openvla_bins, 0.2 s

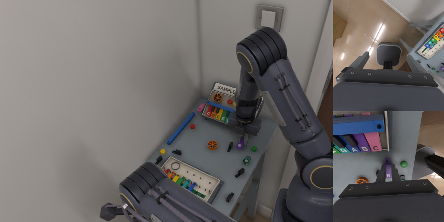R 300 114 1112, 12 72 68, 83 30 -47, 15. L -9 293 629, 12 73 67, 13 -69 72, 110. Base. Camera 901, -12 -73 -68

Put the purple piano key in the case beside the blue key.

121 124 116 128 128 128 19 128 128 128 128 128 128 255 128 128 128
